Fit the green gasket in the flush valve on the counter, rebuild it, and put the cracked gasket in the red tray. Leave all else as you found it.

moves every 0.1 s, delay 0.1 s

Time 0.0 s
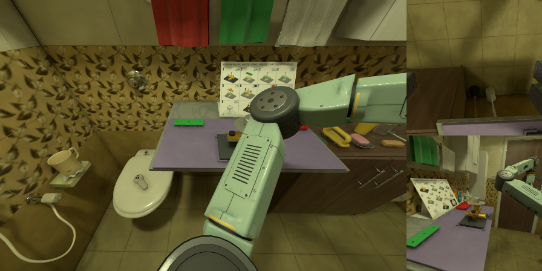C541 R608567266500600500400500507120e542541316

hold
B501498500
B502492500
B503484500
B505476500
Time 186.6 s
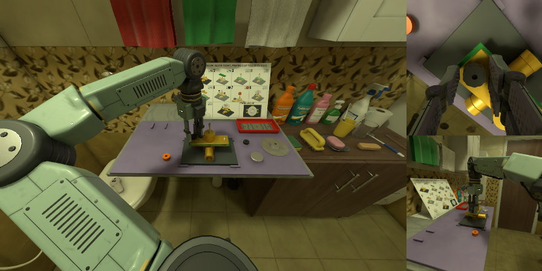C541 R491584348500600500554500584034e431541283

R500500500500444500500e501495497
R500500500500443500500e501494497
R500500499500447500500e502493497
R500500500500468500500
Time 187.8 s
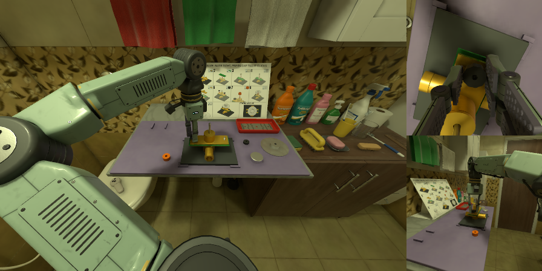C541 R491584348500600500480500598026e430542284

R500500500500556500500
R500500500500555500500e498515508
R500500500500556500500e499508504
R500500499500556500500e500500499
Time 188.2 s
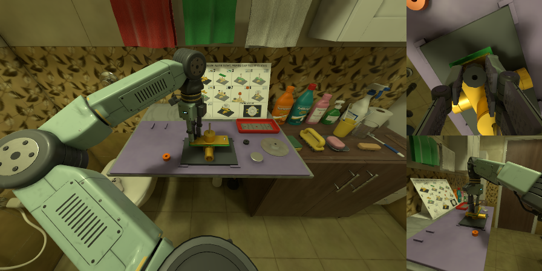C541 R491584348500600500560500580025e429550288

R500500499500556500500e500501500
R500500499500557500500e500500500
R500500499500556500500e500499499
R500500499500557500500e500500500
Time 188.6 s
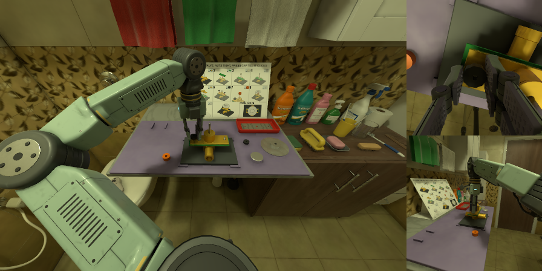C541 R491584348500600500600500507025e429550288

R500500499500556500500e500498499
R500500499500558500500e500501501
R500500499500556501500e501499500
R500500499500557501500e500500500
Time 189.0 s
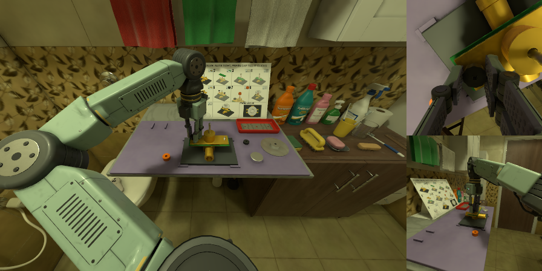C541 R491584348500600500571500429025e429550288

R499500499500557500500e500500500
R499500499500556500500e500498499
R500500499500556501500e500501501
R500500500500556501500e500498499
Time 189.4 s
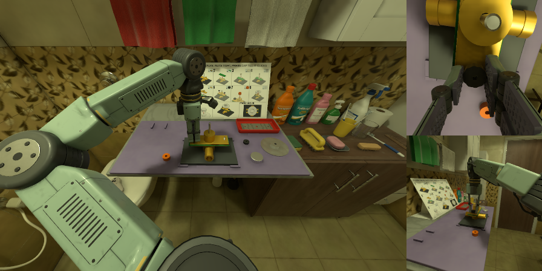C541 R491584348500600500492500400025e429550288

R499500500500556500500e500500500
R499500500500557500500e500499499
R499500500500558500500e500499499
R500500500501556500500e500501500
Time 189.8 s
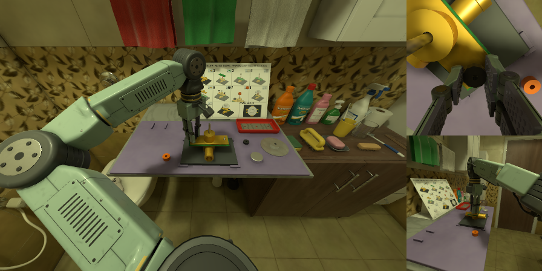C541 R491584348500600500419500442025e429549288

R500500500501556500500e500499499
R500500500500557500500e499503501
R499500500500557500500e499510505
R500500500501553500500e499505502
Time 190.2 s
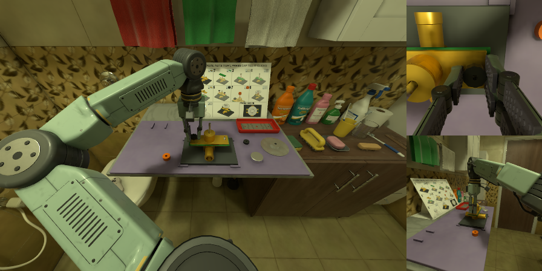C541 R491584348500600500403500523025e429552289

R500500500501533500500
Re500497498
hold
R500500500500500500500
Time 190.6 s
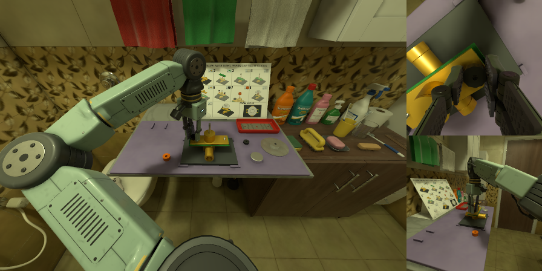C541 R491584348500600500419500559025e429551289

hold
R500500500500498500510
R500500500500488500509
R500500500500475500500
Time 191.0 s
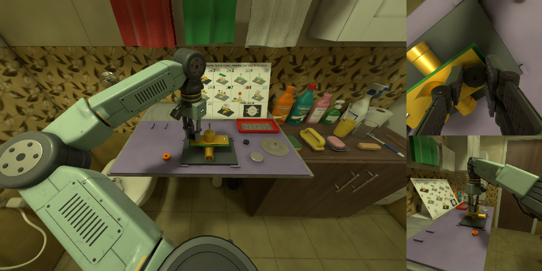C541 R491584348500600500417500556029e429550288

R500500500500460500500
R500500500500450500500
R500499500500445500500
R500499500500444500500e503487493
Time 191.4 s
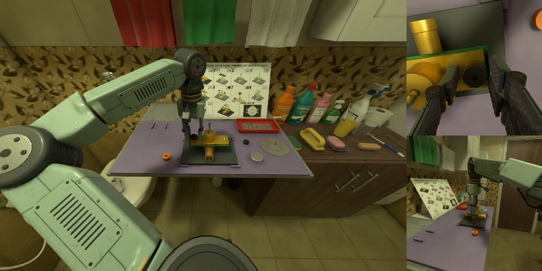C541 R491584348500600500400500495034e430542284

R500500500500444500500e501496498
R500500501500443499500e500498498
R500500500500443499500e499502500
R499500500500444500500e500500500
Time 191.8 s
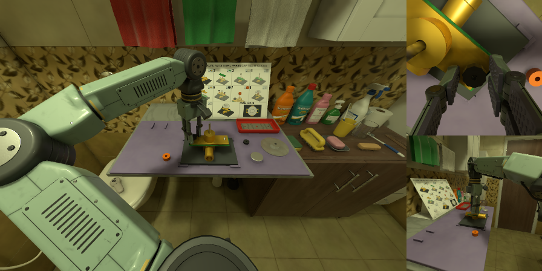C541 R491584348500600500431500428034e431541283

R500500500500443500500e500498499
R500500500500443500500e499502501
R500500500500443500500e500500499
R500500500500443500500e500499499
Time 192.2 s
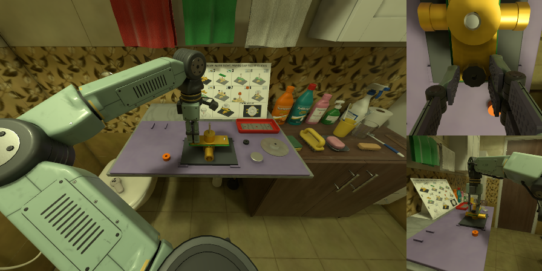C541 R491584348500600500520500402034e431541283

R500500500500443500500e499503501
R500500500500443500500e499503501
R500500500500444500500e500501501
R500500500500443500500e500500500
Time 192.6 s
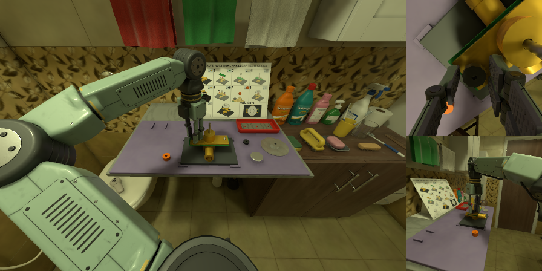C541 R491584348500600500588500452034e431541283

R500500500500444500500e500499499
R500500500500444500500e499501500
R500500500500443500500e499500500
R500500500500443500500e500498499
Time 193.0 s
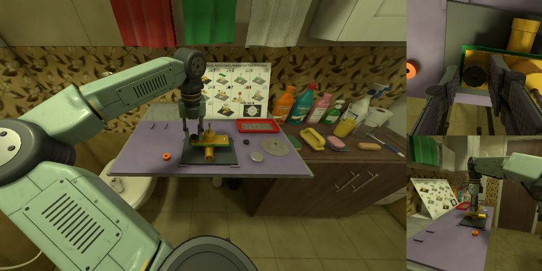C541 R491584348500600500594500535034e431541284

R500500500500444500500e499502500
R500500500500445500500e500500499
R500500500500442499500e500498498
R500500500500443500500e500499499
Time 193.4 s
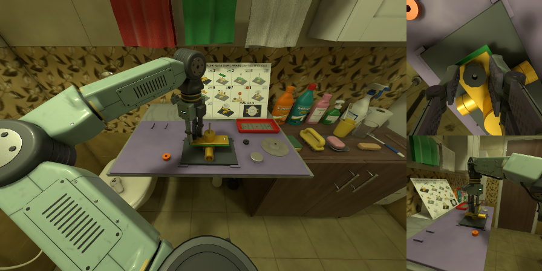C541 R491584348500600500534500594034e431541283

R500500500500444500500e501496498
R500500500500448500500
R500500500500468500500
R500500500500488500500
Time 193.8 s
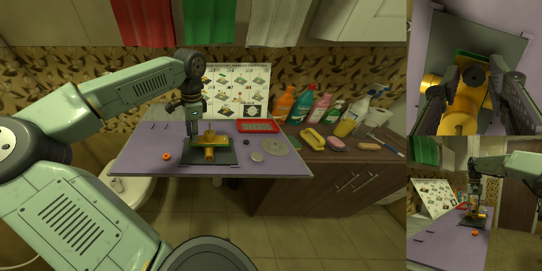C541 R491584348499600500458500591034e432537281

hold
R500500500
R500499500500503500476
R500500500500513500500
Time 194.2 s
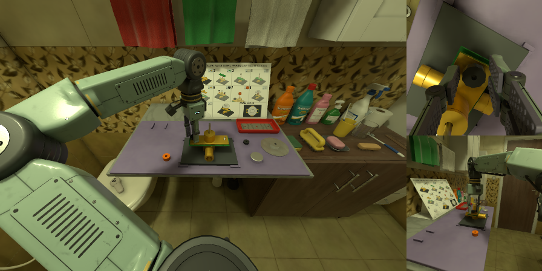C541 R491584348500600500454500589034e432537281

R500500500500525500500e495514507
R500500499500539500500
R500500500500550500500
R500500500500556500500
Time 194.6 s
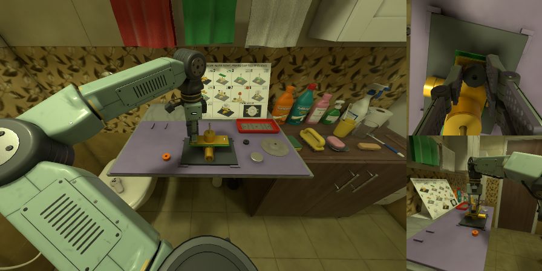C541 R491584348500600500499500600025e430544285

R500500500500556500500
R500500500500557500500e498512505
R500500500500556500500e500500499
R500500500500556500500e499502500
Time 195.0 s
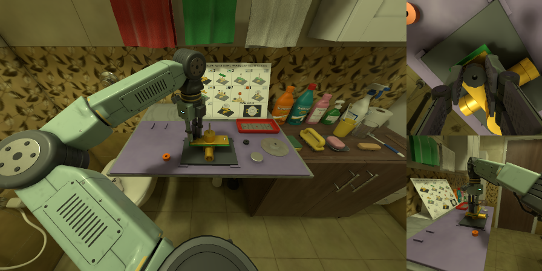C541 R491584348500600500574500567025e429549288

R500500500500557500500e499499499
R500500500500557500500e499501500
R500500500500557500500e500499499
R500500500500557500500e500500499
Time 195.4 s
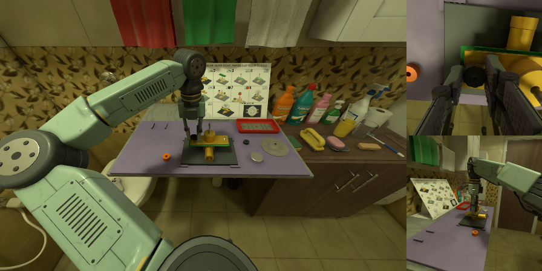C541 R491584348500600500599500487025e429549288

R500500499500556500500e500502501
R500500499500557500500e500499499
R500500500500558500500e499501500
R500500500500556500500e500498499
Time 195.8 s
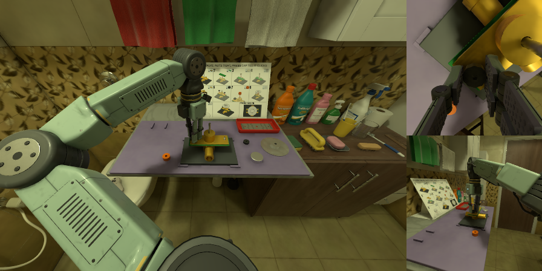C541 R491584348500600500554500416025e429549288

R500500500500556500500e500500500
R500500500500556500500e499502500
R500500500501557500500e500499499
R500500500501556500500e499501499
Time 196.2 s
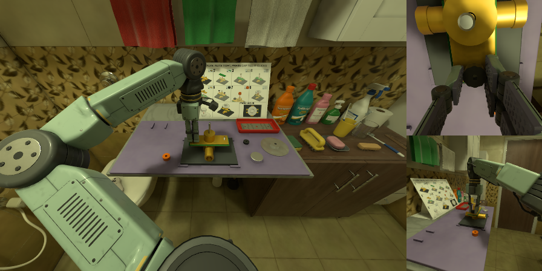C541 R491584348500600500472500404025e429549288

R500500500501557500500e500499499
R499500500500556500500e499501500
R500500500501557500500e499500499
R500500500501557500500e500500499
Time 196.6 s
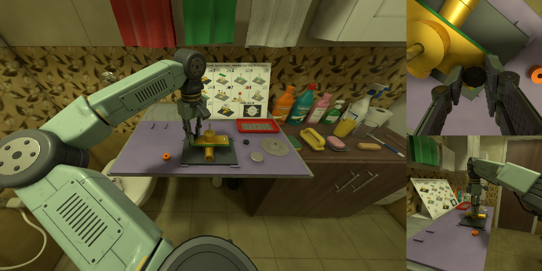C541 R491584348500600500409500458025e429550288

R500500500500557500500e500501500
R500500500500557500500
R500500500500553500500e498517509
R500500500500534500500
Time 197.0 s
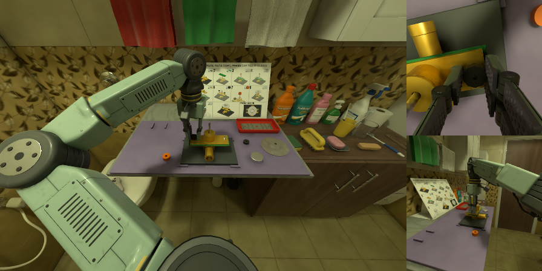C541 R491584348500600500409500541025e429553290

R500500500500512500500
hold
hold
R500500500500488500510
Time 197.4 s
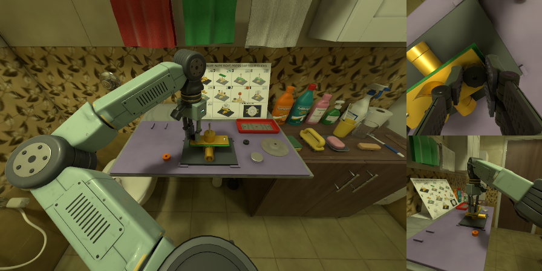C541 R491585348500600500419500558025e429555291

R499500500500474500509
R499500500500460500500
R500500500500450500500
R500500500500446500500e503476486
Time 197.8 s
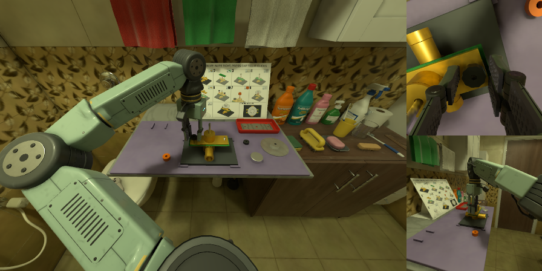C541 R491585348500600500401500515034e429549287

R500500500500444500500
R500499500500443500500e502486491
R500499500500444499500e501492494
R500500501500444499500e500498498
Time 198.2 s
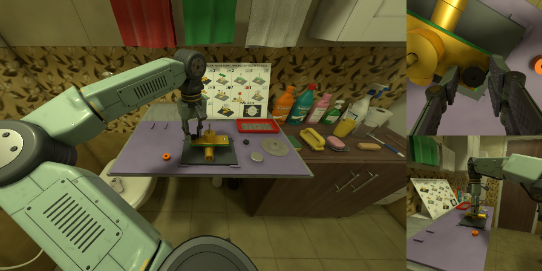C541 R491584348500600500423500436034e431541283

R500500500500444500500e499503501
R500500500500443500500e500500500
R500500500500443500500e500500500
R500500499500444500500e499502501
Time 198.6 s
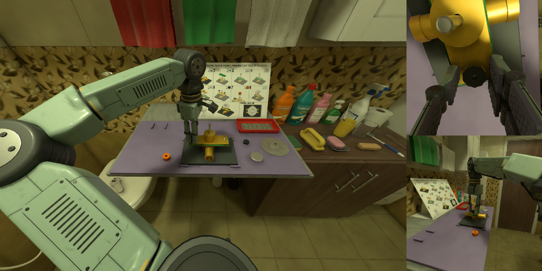C541 R491584348500600500498500400034e431541283

R500500500500444500500e500500500
R500500500500443500500e500500500
R500500500500443500500e500500500
R500500500500443500500e500500500
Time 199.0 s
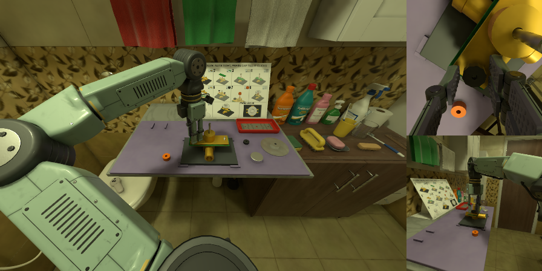C541 R491584348500600500575500433034e430541283

R500500500500443500500e500501500
R500500500500443499500e500500499
R500500500500445499500e499501500
R500500500500444500500e500500500
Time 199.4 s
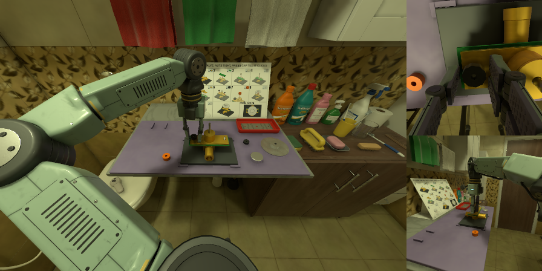C541 R491584348500600500599500513034e430541283

R500500500500444500500e501498500
R500500500500443500500e500502502
R500500500500444500500e500500500
R500500500500443499500e501498499
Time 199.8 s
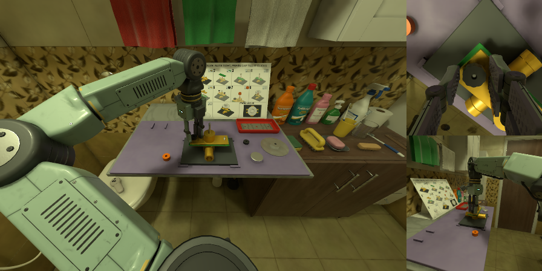C541 R491584348500600500555500584034e430541283

R500500500500444499500e500499499
R500500500499444500500e501496498
R500500500499448500500
R500500500500467500500
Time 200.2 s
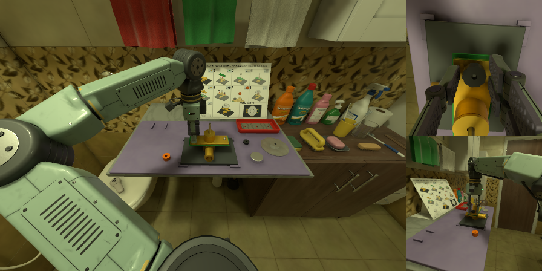C541 R491584348500600500473500596034e432538282

R500500500500490500500
R500500500
R500500500500500500500
hold
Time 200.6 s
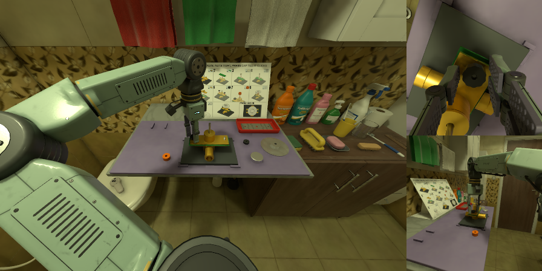C541 R491584348500600500456500590034e432536281

R500500500500502500476
R500500500500512500500e496509504
R500500500500525500500
R500500500500540500500
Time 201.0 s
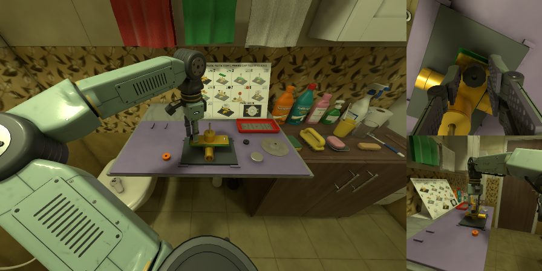C541 R491584348500600500467500594026e431540283

R500500500500551500500
R500500500500555500500
R500500500500555500500
R500500500500557500500e498511505
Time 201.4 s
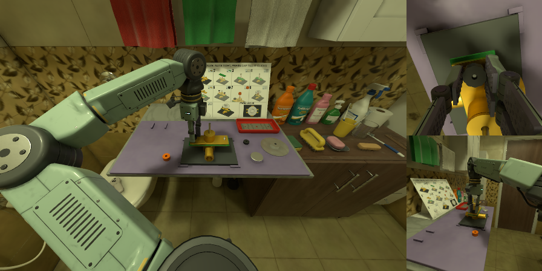C541 R491584348500600500541500591025e429549288

R500500500500557500500e499500499
R500500500500556500500e499501499
R500500500500557500500e499499498
R500500500500556500500e499502500
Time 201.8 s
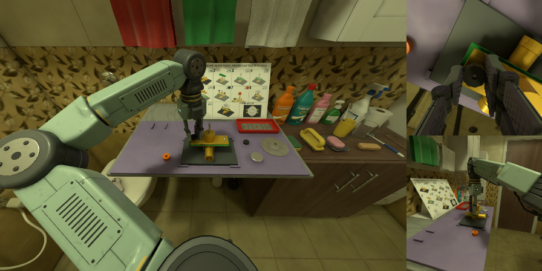C541 R491584348500600500596500528025e429549288

R500500500500557500500e499500499
R500500500500556500500e500499499
R500500500500556500500e499501499
R500500500500556500500e499499498
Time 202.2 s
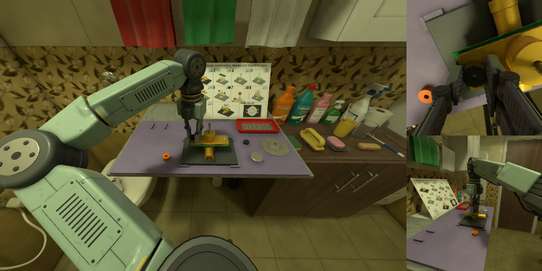C541 R491584348500600500584500445025e429549288

R500500500500555500500e499502500
R500500500500556500500e499500499
R500500500501556500500e499500499
R500500500501556500500e499501499
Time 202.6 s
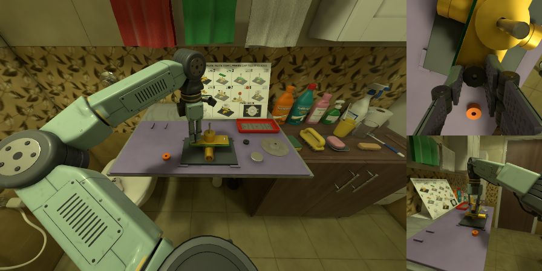C541 R491585348500600500514500401025e429549288

R500500500500555500500e500503501
R500500500500556501500e500502501
R500500500500557501500e500499500
R500500500500556500500e499501500
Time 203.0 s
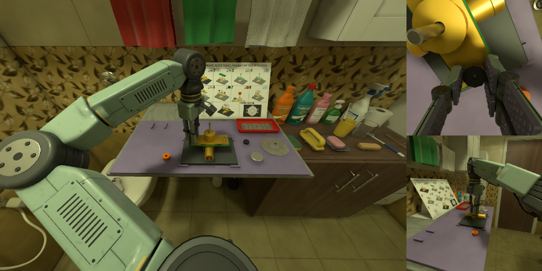C541 R491584348500600500435500424025e429550288

R500500500500557500500e500498499
R500500500500556500500e500500500
R500500500501557500500e500499499
R500500500501555500500
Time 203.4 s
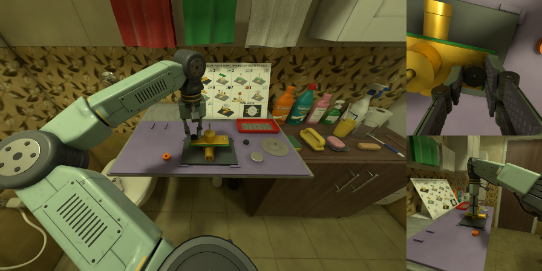C541 R491585348500600500400500500025e429550288

R500500500501553501500e499514508
R500500500500533501500
R500500500500511500500
hold
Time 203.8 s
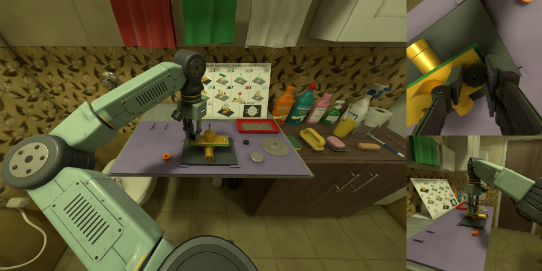C541 R491585348500600500418500557025e429554290

hold
R500500500500488500510
R500500500500475500509
R500500500500462500500
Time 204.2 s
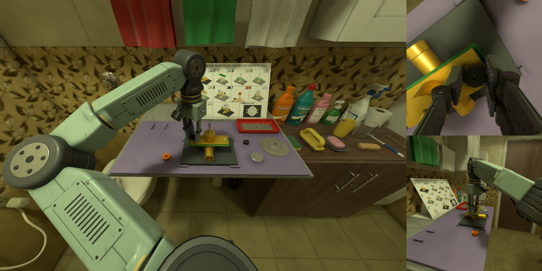C541 R491585348500600500412500547029e429553289

R500500500500451500500
R500500500500447500500e503476486
R500500500500446499500
R499499500500445499500e503485491
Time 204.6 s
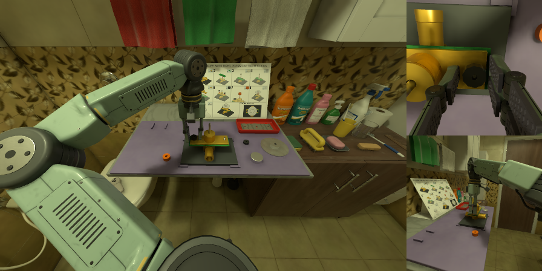C541 R491585348500600500403500476034e430543284

R500499500500447500500e502492495
R500500500500447500500e500500500
R500500500500446500500e499500499
R500500500500445499500e499500499
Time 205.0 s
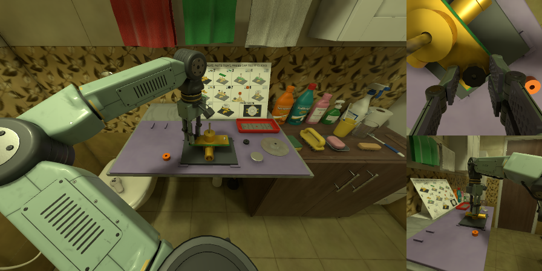C541 R491584348500600500451500413034e431541283

R500500500500446500500e499501500
R500500500500447500500e500499499
R500500500500446500500e500501500
R499500500500445500500e500500499
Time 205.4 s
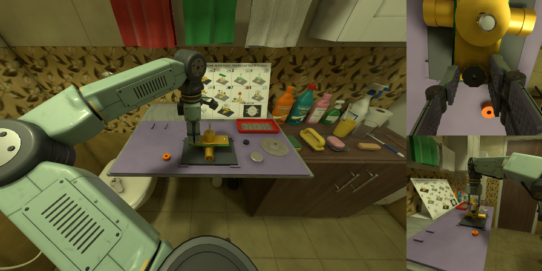C541 R491584348500600500530500405034e431541283

R500500500500445499500e500500500
R500500500500446499500e498505502
R500500500500446500500e499502501
R500500500500446500500e500501501
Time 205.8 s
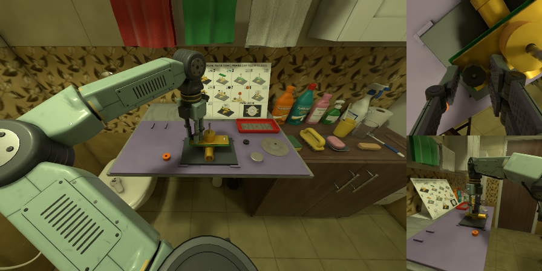C541 R491585348500600500591500458034e430542283

R500500500500446500500e500501501
R500500500500446500500e501498499
R500500500500446500500e500500500
R500500500500447499500e500500500
